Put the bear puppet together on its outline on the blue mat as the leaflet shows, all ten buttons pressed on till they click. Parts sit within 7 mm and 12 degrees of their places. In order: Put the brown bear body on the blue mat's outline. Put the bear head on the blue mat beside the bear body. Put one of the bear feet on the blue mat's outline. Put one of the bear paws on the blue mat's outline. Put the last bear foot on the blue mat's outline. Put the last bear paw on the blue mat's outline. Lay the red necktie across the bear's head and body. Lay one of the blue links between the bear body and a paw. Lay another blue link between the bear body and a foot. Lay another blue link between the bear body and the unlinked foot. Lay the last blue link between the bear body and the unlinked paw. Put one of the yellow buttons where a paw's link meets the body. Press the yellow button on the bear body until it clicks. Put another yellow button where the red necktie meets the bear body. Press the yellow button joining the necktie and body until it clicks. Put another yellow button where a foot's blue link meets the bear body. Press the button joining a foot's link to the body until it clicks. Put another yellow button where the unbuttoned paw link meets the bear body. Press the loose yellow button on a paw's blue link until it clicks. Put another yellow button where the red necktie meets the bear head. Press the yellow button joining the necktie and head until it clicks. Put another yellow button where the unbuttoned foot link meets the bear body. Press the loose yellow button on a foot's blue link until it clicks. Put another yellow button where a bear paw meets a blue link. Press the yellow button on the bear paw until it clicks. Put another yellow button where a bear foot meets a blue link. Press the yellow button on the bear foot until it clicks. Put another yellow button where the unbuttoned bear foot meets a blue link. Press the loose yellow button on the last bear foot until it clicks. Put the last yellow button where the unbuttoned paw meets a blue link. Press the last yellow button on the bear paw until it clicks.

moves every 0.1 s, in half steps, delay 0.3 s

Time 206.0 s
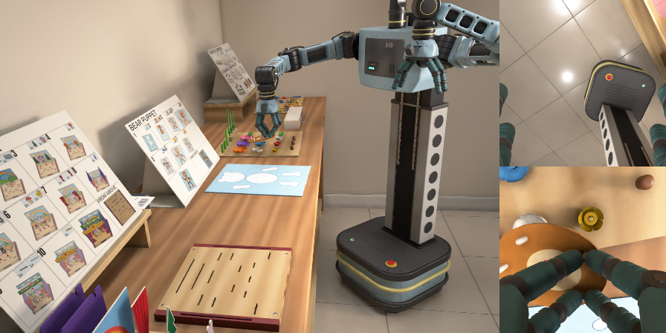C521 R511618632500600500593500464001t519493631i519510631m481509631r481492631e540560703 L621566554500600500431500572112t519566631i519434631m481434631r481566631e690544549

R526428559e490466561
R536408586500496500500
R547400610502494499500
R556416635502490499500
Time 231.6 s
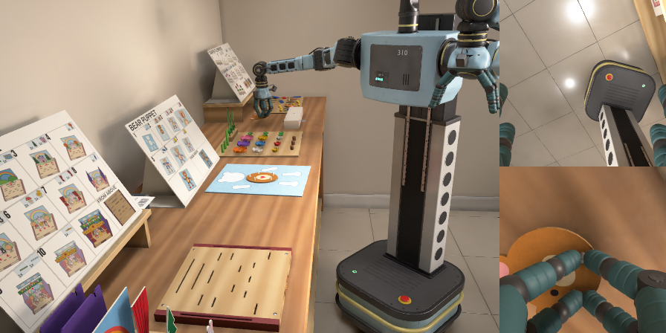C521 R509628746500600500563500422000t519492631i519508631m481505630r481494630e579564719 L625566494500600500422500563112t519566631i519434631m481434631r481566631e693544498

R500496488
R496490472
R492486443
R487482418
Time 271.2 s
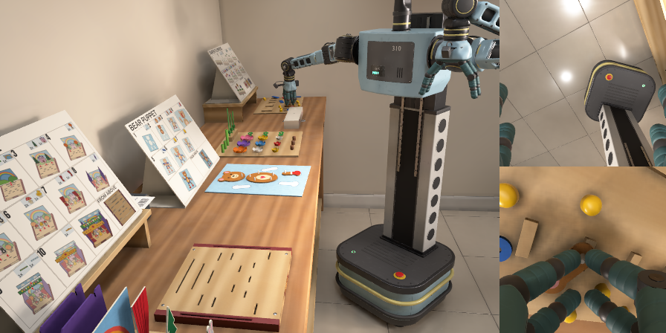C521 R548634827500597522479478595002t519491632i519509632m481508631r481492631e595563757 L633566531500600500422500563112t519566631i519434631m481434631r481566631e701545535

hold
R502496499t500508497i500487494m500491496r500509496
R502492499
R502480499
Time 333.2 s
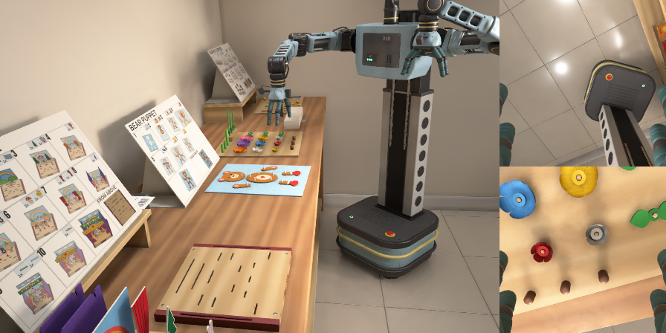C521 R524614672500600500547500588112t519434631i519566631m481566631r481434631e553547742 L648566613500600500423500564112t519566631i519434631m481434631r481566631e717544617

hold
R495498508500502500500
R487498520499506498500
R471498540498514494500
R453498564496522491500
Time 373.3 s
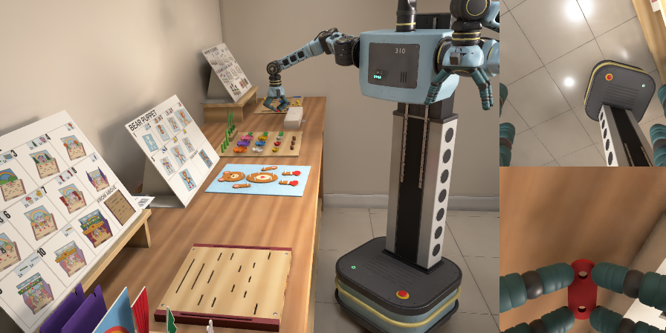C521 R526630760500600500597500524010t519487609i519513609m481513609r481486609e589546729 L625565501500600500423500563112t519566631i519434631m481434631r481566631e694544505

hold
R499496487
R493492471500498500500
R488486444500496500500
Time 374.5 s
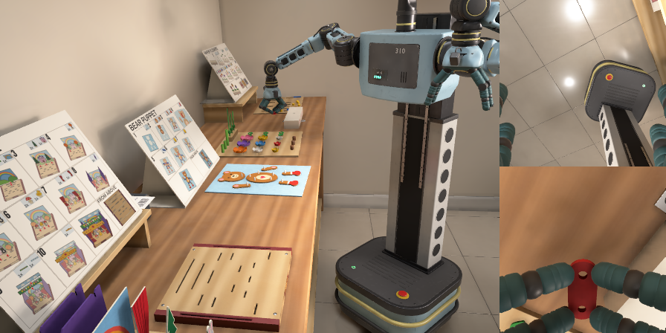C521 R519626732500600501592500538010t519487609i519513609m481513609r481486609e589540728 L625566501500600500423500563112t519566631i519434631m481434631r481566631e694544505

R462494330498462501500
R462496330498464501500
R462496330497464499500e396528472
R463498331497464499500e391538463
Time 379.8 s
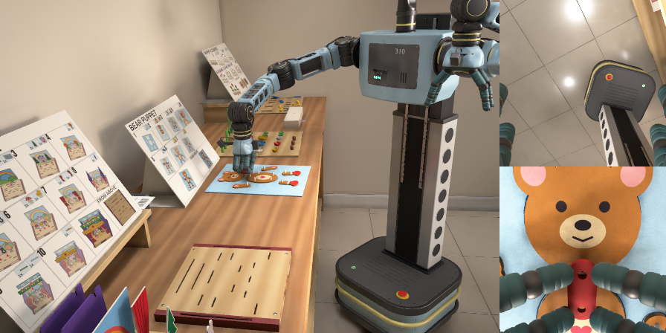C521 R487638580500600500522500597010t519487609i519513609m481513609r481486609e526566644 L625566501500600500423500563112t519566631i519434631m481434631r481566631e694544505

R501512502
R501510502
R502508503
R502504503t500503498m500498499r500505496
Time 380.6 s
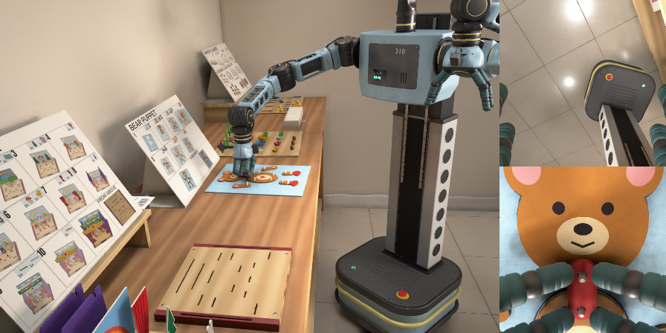C521 R487641580500600500522500597010t519487609i519513609m481513608r481486609e527567643 L625566501500600500423500563112t519566631i519434631m481434631r481566631e694544505

R501496502t500499500i500501500m500501500r500499500
Rt500497500i500502500m500502500r500497500
Rt500495500i500505500m500505500r500495500
Rt500494500i500505500m500506500r500495500
Rt500496500i500504500
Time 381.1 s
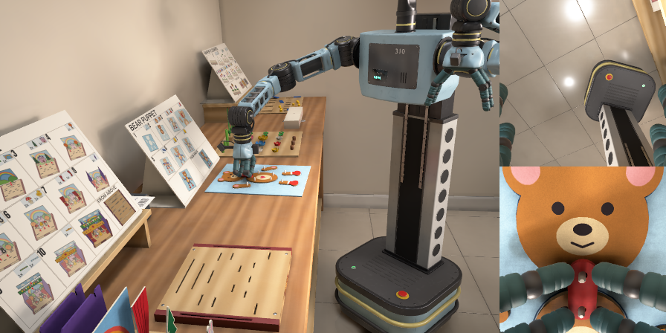C521 R487641580500600500522500597010t519487609i519514609m481513609r481486609e527567643 L625566501500600500423500563112t519566631i519434631m481434631r481566631e694544505

hold
hold
hold
R501494502t500497500i500503500m500503500r500497500
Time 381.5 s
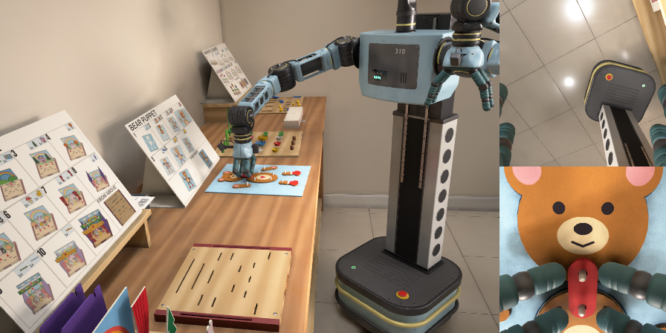C521 R487641580500600500522500597021t519481609i519518609m481518609r481481609e527567643 L625566501500600500423500563112t519566631i519434631m481434631r481566631e694544505

R501488502
R501474502t500498500
R502460503
R500448504
R500442504
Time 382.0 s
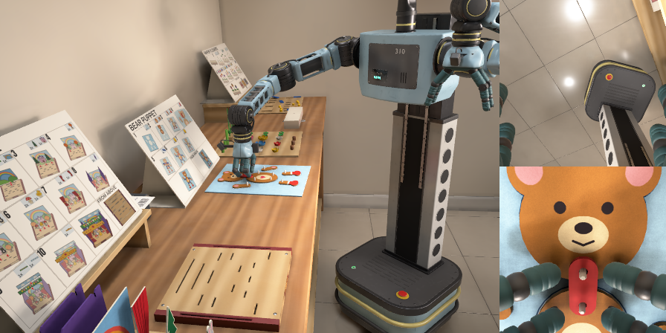C521 R487640580500600500522500597027t519478609i519521609m481521609r481479609e527567643 L625566501500600500423500563112t519566631i519434631m481434631r481566631e694544505

R501452502
R501464502
hold
R501490502
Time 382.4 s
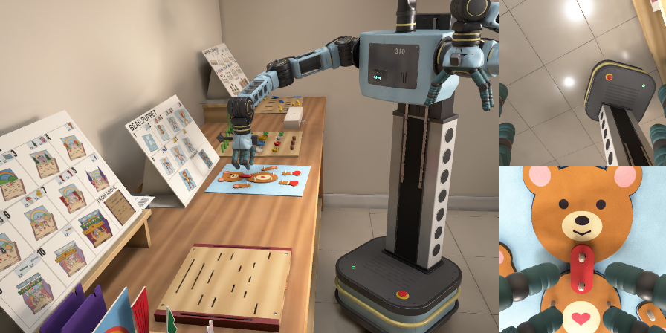C521 R487632581499600500522500597028t519478609i519522609m481522609r481478609e525564646 L625566501500600500423500563112t519566631i519434631m481434631r481566631e694544505

hold
hold
hold
hold
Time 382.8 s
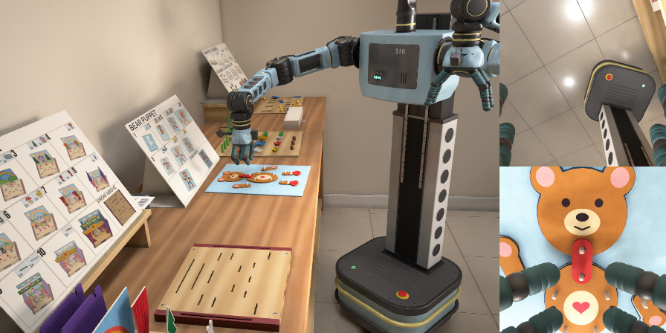C521 R487629580500600500522500597028t519478609i519522609m481522609r481478609e525562646 L625566501500600500423500563112t519566631i519434631m481434631r481566631e694544505

B496496500
B489490500
B480483500
B472476499
B466470499
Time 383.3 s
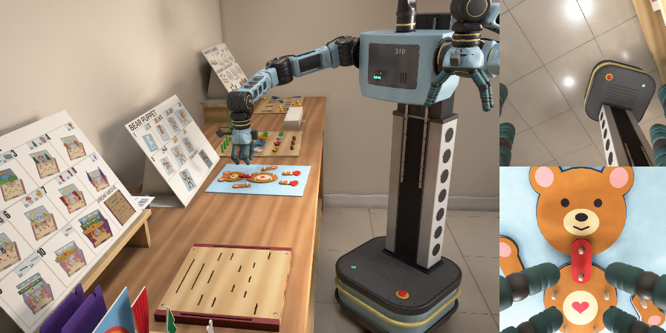C521 R487629581500600501522499597028t519478609i519522609m481522609r481478609e525562647 L625566501500600500423500563112t519566631i519434631m481434631r481566631e694544506

B460465499
B455461499
B451458499
B449456499
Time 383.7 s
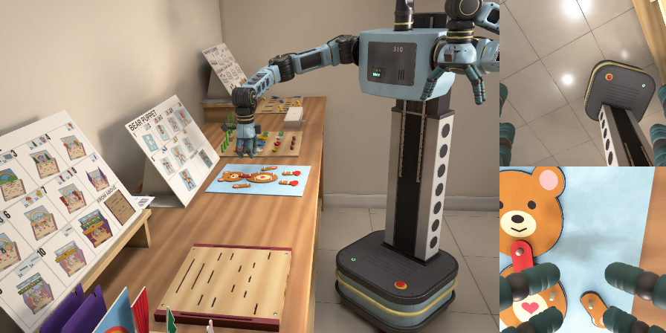C521 R491629598500600500523500597028t519478609i519522609m481522609r481478609e528562662 L629566519500600500423500564112t519566631i519434631m481434631r481566631e697544520

B448454499
B449455499
B451457499
B454460498
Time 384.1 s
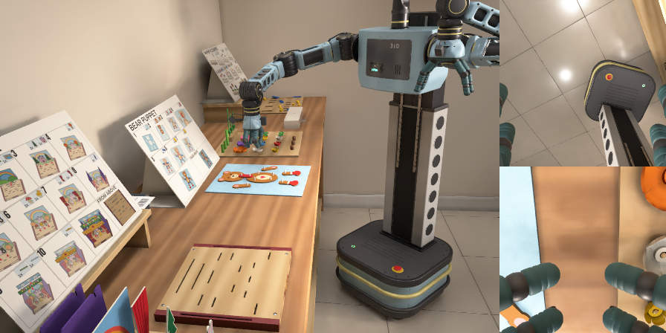C521 R497629626500600500523500597028t519478609i519522609m481522609r481478609e534562688 L634566545500600500423500564112t519566631i519434631m481434631r481566631e703544546

B458463499
B463468499
B470474499
B478480499
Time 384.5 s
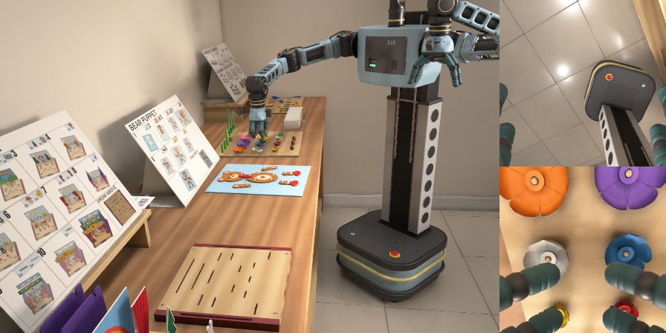C521 R502629653500600500523500597028t519478609i519522609m481522609r481478609e540562715 L639566573500600500423500564112t519566631i519434631m481434631r481566631e708544573

B486487500
B493495500
hold
hold
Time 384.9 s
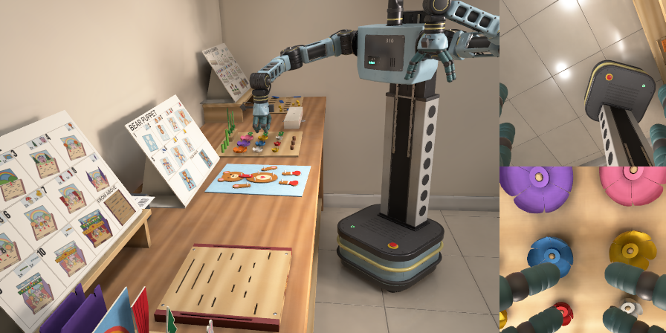C521 R505629669500600500523500597028t519478609i519522609m481522609r481478609e544562733 L642565588500600499423500564112t519566631i519434631m481434631r481566631e711544590

hold
hold
hold
hold
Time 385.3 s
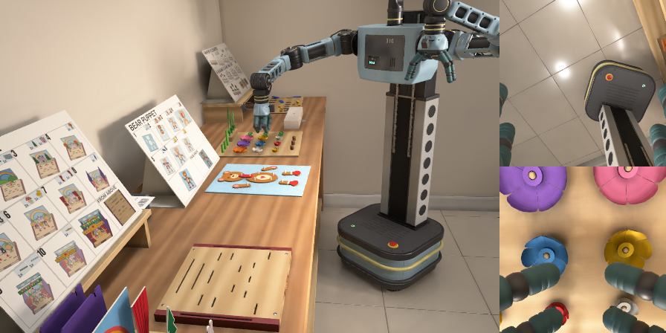C521 R506629669500600500523500597028t519478609i519522609m481522609r481478609e545562735 L643566588500600500423500564112t519566631i519434631m481434631r481566631e712544592

hold
hold
hold
hold
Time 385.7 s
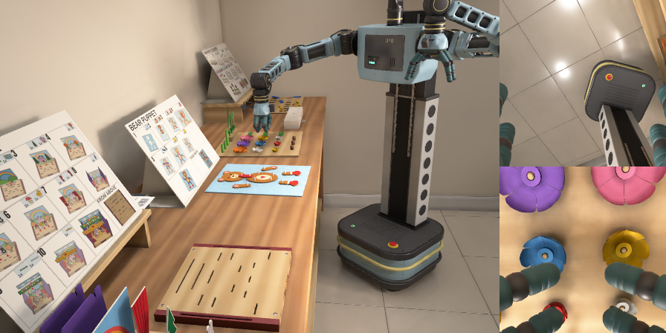C521 R506629670500600500523500597028t519478609i519522609m481522609r481478609e545562735 L643566589500600500423500564112t519566631i519434631m481434631r481566631e712544592

R504496517
R506492532
R513486561500504500500
R517484589500508500500
R522482624500518500500
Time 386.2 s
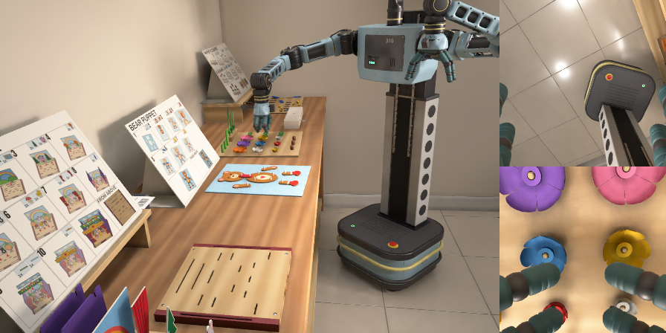C521 R506629670500600500523500597028t519478609i519522609m481522609r481478609e545562736 L643566589500600500423500564112t519566631i519434631m481434631r481566631e712544592

R528484651499526498500
R532486668501532497500
R534490675501534497500
R535492677501536497500
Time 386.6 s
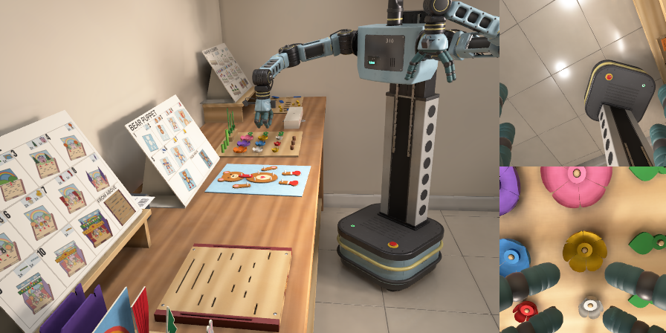C521 R508627682499600500527500596028t519478609i519522609m481522609r481478609e543561750 L643566588500600500423500564112t519566631i519434631m481434631r481566631e712544592

R535492677501536497500
R535494677502536496500
R534494678502536496500
R534496678501536497500
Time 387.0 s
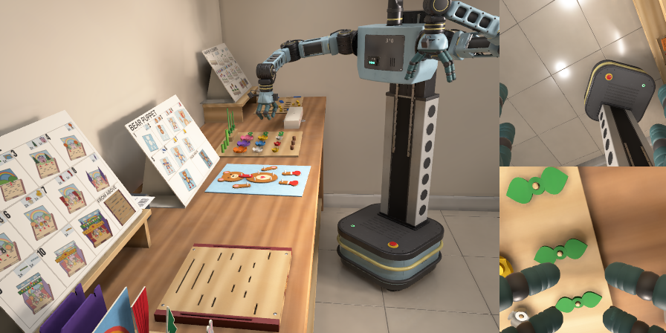C521 R512625709499600499544501590028t519478609i519522609m481522609r481478609e549558776 L643566589500600500423500564112t519566631i519434631m481434631r481566631e712544592

R534496678501536497500
R535496677502536499500
R535498677502536499500e612466571
R535498677502536499500
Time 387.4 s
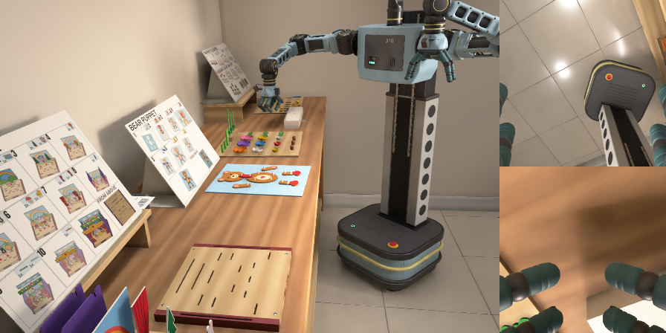C521 R517624737499600499561501579028t519478609i519522609m481522609r481478609e563552797 L643566589500600500423500564112t519566631i519434631m481434631r481566631e712544592

R534500675502536499500
R534502675502536499500
R534502675502536499500
R534502675502534499500e576486518
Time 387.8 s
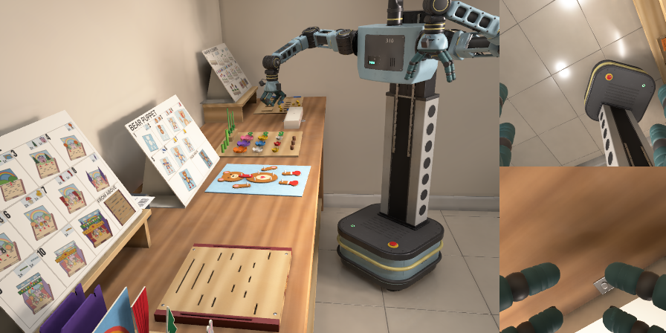C521 R522624765499600499576501566028t519478609i519522609m481522609r481478609e581546810 L643566589500600500423500564112t519566631i519434631m481434631r481566631e712544592

R534502675502534499500
R536504674502534499500
R536506674500536500500
R536506674502536499500
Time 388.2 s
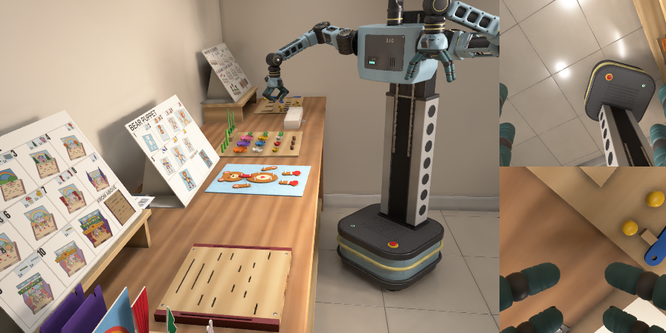C521 R527624794500600499587500549028t519478609i519522609m481522609r481478609e596542815 L643566589500600500423500564112t519566631i519434631m481434631r481566631e712544592

R533508674503536501500e511514502
R532518672503534501500e492530503
R532530665503532501500
R529542648503524501500
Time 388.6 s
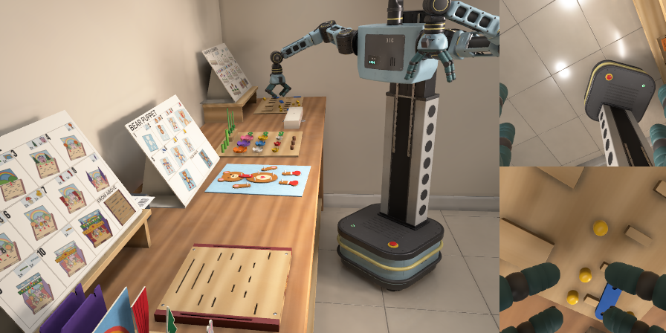C521 R532625822500600499595500531028t519478609i519522609m481522609r481478609e603542816 L643566589500600500423500564112t519566631i519434631m481434631r481566631e712544592

R525548624503514501500
R517542593
R512530566
R506518539
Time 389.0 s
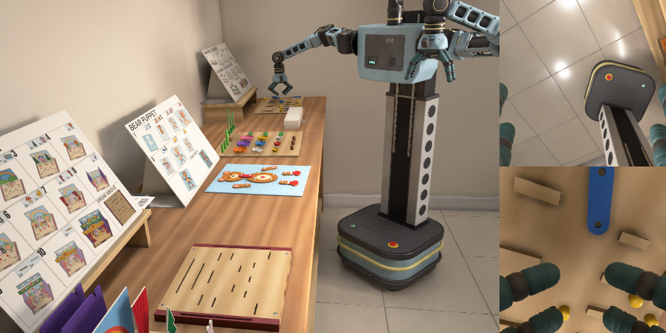C521 R537629849500600498599500514028t519478609i519522609m481522609r481478609e600547816 L643566589500600500423500564112t519566631i519434631m481434631r481566631e712544592

R501508521
hold
R499500503
hold
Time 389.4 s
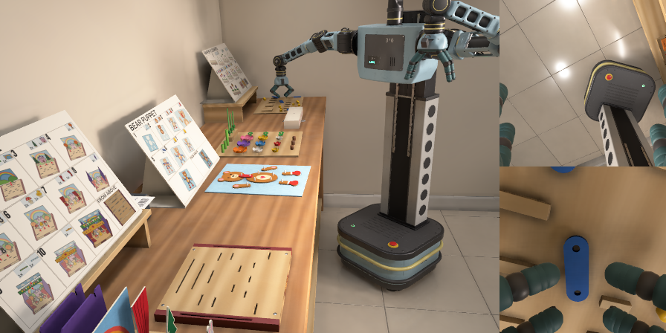C521 R540635861500600499599500511028t519478609i519522609m481522609r481478609e593553814 L643566589500600500423500564112t519566631i519434631m481434631r481566631e712544592

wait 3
R501498497
R501498494
hold
hold
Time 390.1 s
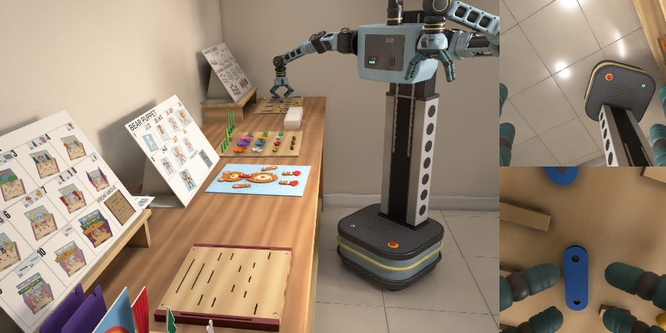C521 R540636863500600500599500511028t519478609i519522609m481522609r481478609e592554814 L643566589500600500423500564112t519566631i519434631m481434631r481566631e712544592

hold
hold
R498502501
R496508500
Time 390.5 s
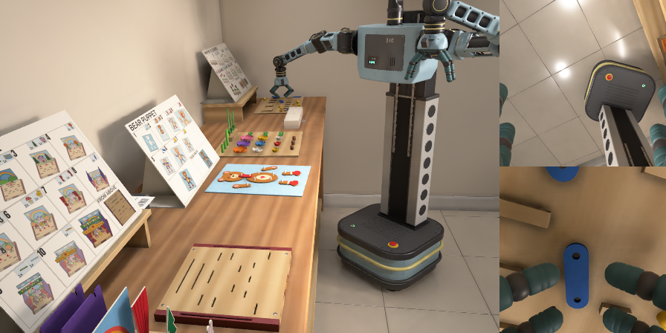C521 R539636862500600500599500511028t519478609i519522609m481522609r481478609e593554814 L643566589500600500423500564112t519566631i519434631m481434631r481566631e712544592

R493514500
R493520500
R497524499
R497526499
R500522500
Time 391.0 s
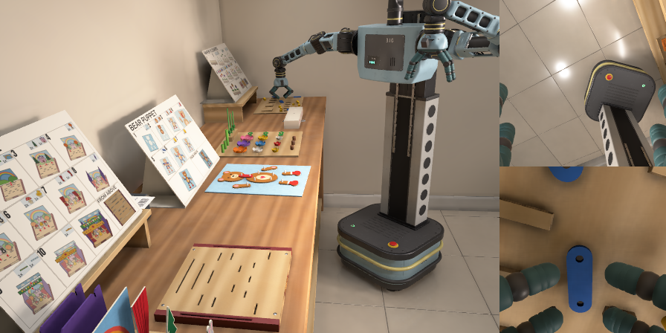C521 R539638862500600500599500511028t519478609i519522609m481522609r481478609e591555814 L643566589500600500423500564112t519566631i519434631m481434631r481566631e712544592

R500516500
hold
hold
hold
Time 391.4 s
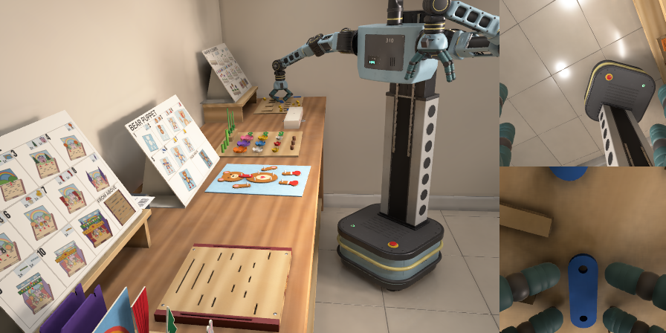C521 R538642862500600499599500511028t519478609i519522609m481522609r481478609e589557813 L643566589500600500423500564112t519566631i519434631m481434631r481566631e712544592

hold
Rt500505500i500495500m500495500r500505500
R502498499
Rt500505500i500495500m500495500r500505500
R502500499t500505500i500495500m500495500r500505500
Rt500505500i500495500m500495500r500505500
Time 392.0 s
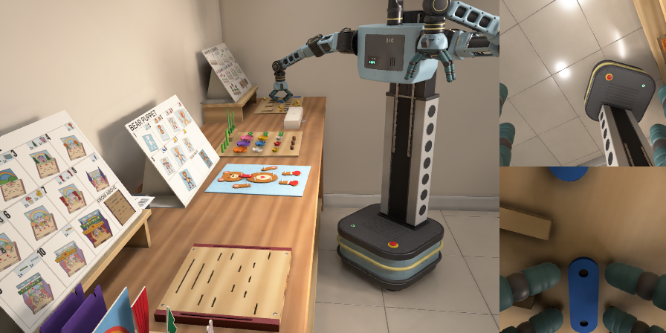C521 R538642862500600500599500511026t519479609i519521609m481521609r481478609e588558812 L643566589500600500423500564112t519566631i519434631m481434631r481566631e712544592

Rt500505500i500495500m500495500r500505500
Rt500501500i500499500m500499500r500501500
Rt500501498i500498498m500498498r500502498
R502498499t500502498i500496497m500496497r500503497
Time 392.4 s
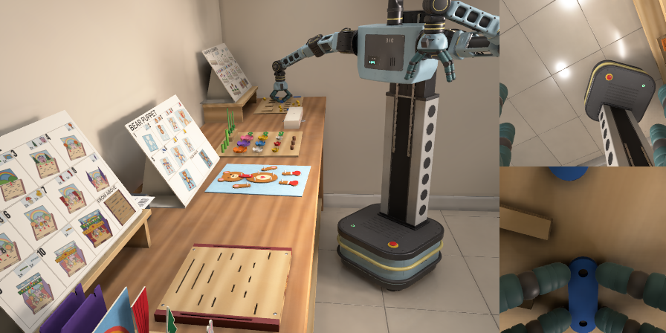C521 R538643862500600500599500511014t519485609i519515609m481516609r481484609e588558812 L643566589500600500423500564112t519566631i519434631m481434631r481566631e712544592

R502494499
R502484499t500502499r500503498
R503474501r500503499
R503468501i500498499m500498499r500502499
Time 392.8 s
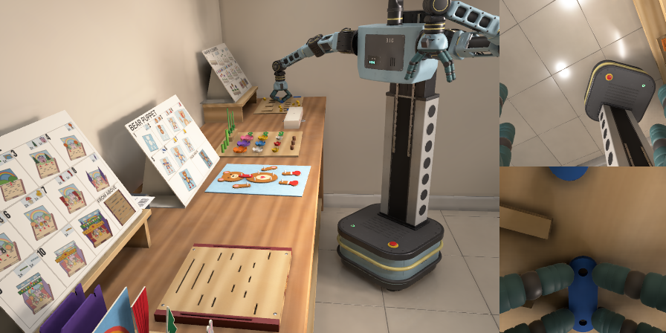C521 R538642862500600500599500511011t519487608i519514608m481513608r481486608e588558812 L643566589500600500423500564112t519566631i519434631m481434631r481566631e712544592

R503470501
R502478499
hold
hold
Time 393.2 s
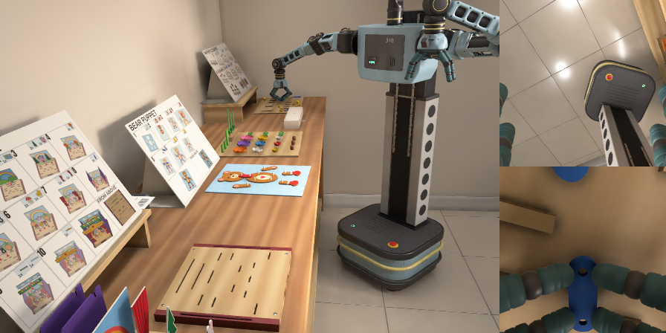C521 R538639862500600500599500511011t519487608i519514608m481513608r481487608e589556813 L643566589500600500423500564112t519566631i519434631m481434631r481566631e712544592

hold
hold
B502502500
B509507500
B518515500
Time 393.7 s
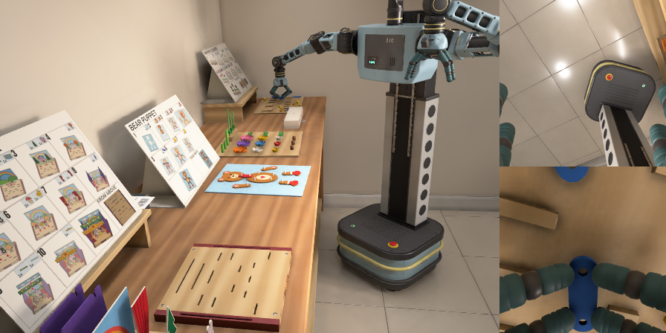C521 R538637862500600500599500511011t519487608i519514608m481513608r481487608e590554814 L643566589500600500423500564112t519566631i519434631m481434631r481566631e712544592

B527524500
B535531500
B542536501
B546540501
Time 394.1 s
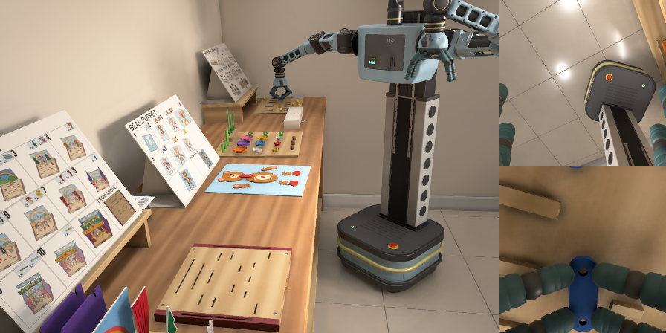C521 R537637859500600499599500511011t519487608i519514608m481513608r481487608e589554809 L642565586500600499423500564112t519566631i519434631m481434631r481566631e711544587

B549542501
B549543500
B548542500
R503498501 B545539500
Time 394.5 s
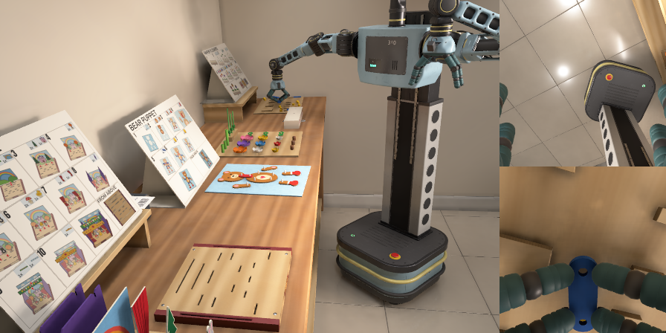C521 R532637835500600500599500511011t519487608i519514608m481513608r481487608e584554787 L637566562500600500423500564112t519566631i519434631m481434631r481566631e706544566

B540534501
B533528501
B525522500
B516514500
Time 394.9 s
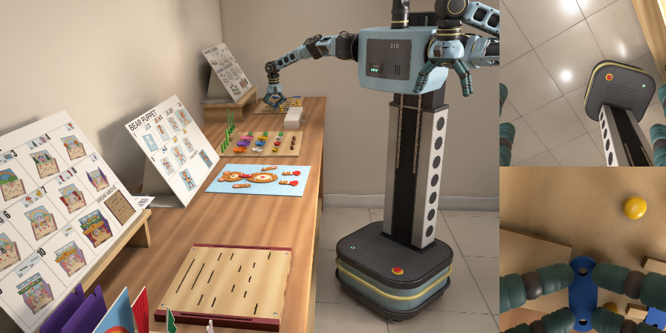C521 R525636809500600500599500511011t519487608i519514608m481513608r481487608e578554761 L631566536500600500423500564112t519566631i519434631m481434631r481566631e700544539

B507506500
hold
hold
hold
